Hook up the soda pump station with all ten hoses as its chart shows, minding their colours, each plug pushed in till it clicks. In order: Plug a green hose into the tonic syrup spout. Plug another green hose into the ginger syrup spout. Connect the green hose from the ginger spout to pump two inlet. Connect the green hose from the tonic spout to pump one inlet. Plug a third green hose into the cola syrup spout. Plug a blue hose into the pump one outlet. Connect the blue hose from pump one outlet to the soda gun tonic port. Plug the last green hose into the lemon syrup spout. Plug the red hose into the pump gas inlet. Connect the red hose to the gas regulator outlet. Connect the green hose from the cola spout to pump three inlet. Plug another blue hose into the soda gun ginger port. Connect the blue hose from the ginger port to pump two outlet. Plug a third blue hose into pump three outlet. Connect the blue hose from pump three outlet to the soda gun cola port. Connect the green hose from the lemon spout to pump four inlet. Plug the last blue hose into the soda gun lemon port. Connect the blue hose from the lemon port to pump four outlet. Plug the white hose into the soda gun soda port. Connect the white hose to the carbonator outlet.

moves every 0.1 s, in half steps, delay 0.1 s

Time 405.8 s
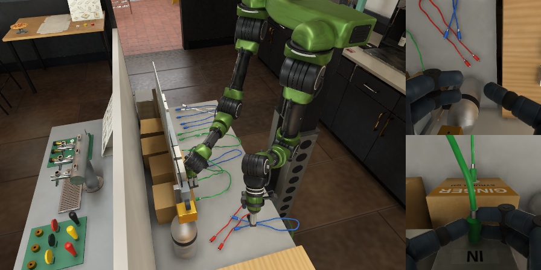C542 R480761450494600499532501405008t500488626i512511629m488513630e529688507 L539721383495598517505517402022t500520630i512481631m488480630e586703451

hold
hold
R490496500
R496498502t500515490i500487493
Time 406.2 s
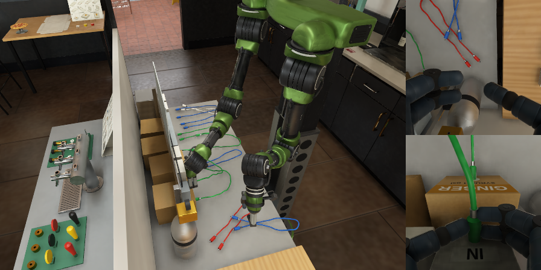C542 R480762450494600499532501405008t500488626i512512629m488513630e530688508 L539721383496598517505518402022t500520630i512481631m488480630e586703451

R498498503t500510494i500492495m500490495
Rt500500499i500501499m500499499
Rt500493503i500507501m500505501
Rt500492503i500507501m500506500
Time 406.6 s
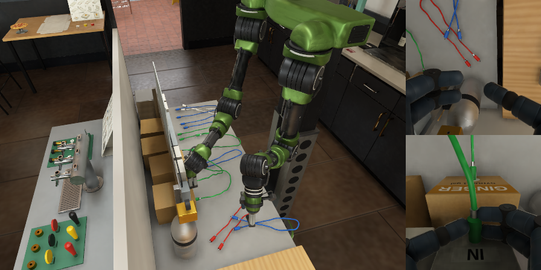C542 R480762450494600499531501405012t500486627i512514630m488515630e530689508 L538721383496598517505518402022t500520630i512481631m488480630e586703451

Rt500492503i500507501m500505500
R499498502t500496501
Rt500499500i500501500m500501500
Ri500499500m500499500
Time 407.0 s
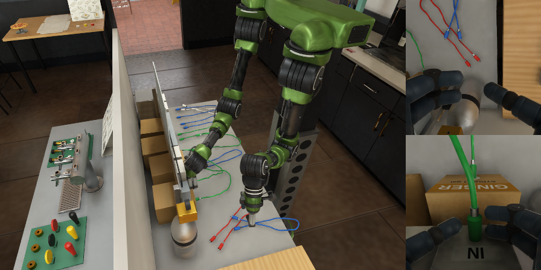C542 R479762450493600498531501405024t500479629i512520631m488519630e530689508 L538721383496598517505518402022t500520630i512481631m488480630e586703451

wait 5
R500494503
R500480503
R505462504498500499500
R531450512489492504500
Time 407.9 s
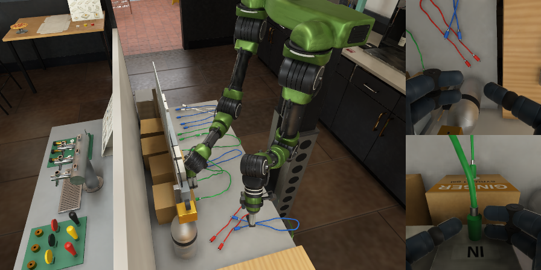C542 R479760450493600498531501405023t500479629i512519631m488519630e530689509 L538722383496598518505518402022t500520630i512481631m488480630e586703451

R560444526481484511500
R562454563480484513500
R544468600487490510500
R518482625495498506500
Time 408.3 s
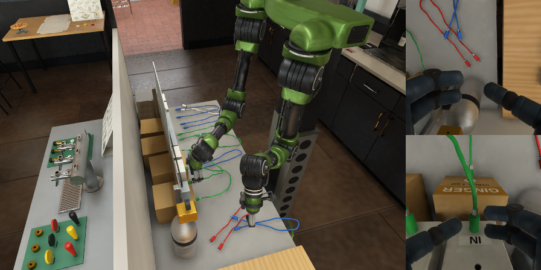C542 R487751456488599488538493408023t500479629i512519631m488519630e541699527 L538722383496598518505518402022t500520630i512481631m488480630e586703451

R499490633500502503500
R489494633504506501500
R486496633508508499500
R489494633510510497500
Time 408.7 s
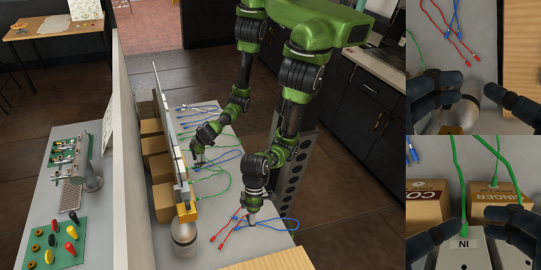C542 R486749479486598488537494407023t500479629i512519631m488519630e548703543 L538721383496598518505518402022t500520630i512481631m488480630e586703451

R490494634511512496500
R490494634510514493500
R489494633510514490500
R487494631509514492500
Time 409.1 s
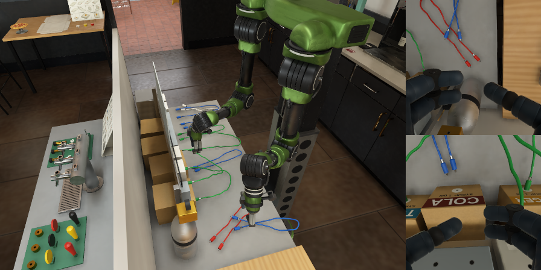C542 R484748503489599494530498405023t500479629i512519631m488519630e555703552 L538721383496598517505518402022t500520630i512481631m488480630e586703451

R487494631508514493500
R489496633505510496500
R489494633503508500500
R490494634
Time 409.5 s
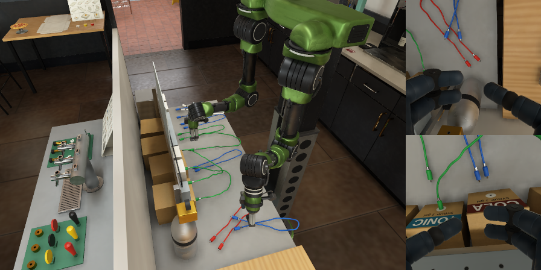C542 R481747527493600498523500403023t500479629i512519631m488519630e562703557 L538721383496598517505518402022t500520630i512481631m488480630e586703451

R490494634502504501500
R489496633502504501500
R488500630
R490524618503504502500
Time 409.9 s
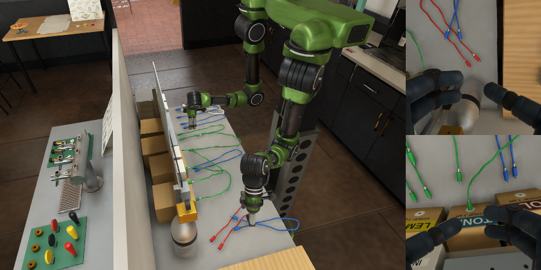C542 R479746548493600498521499402023t500479629i512519631m488519630e568702556 L538721383496598517505518402022t500520630i512481631m488480630e586703451

R492556602503504502500
R496590568
R499614534
R500628510
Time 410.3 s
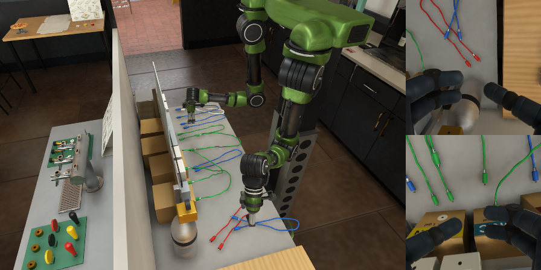C542 R477757567493600498519500402023t500479629i512519631m488519630e570702552 L538721383496598517505518402022t500520630i512481631m488480630e586703451

R499632502
R500632500
R503632500
R503626500
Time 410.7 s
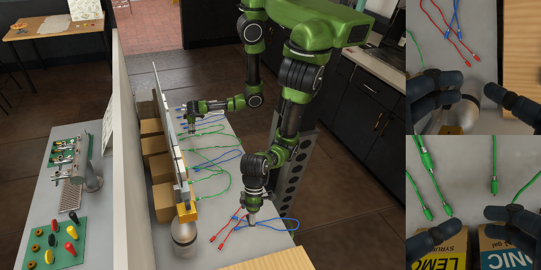C542 R476781568493600499519500402023t500479629i512519631m488519630e566703552 L538721383496598517505518402022t500520630i512481631m488480630e586703451

R503616500
R503590492
R506562482
R510530467
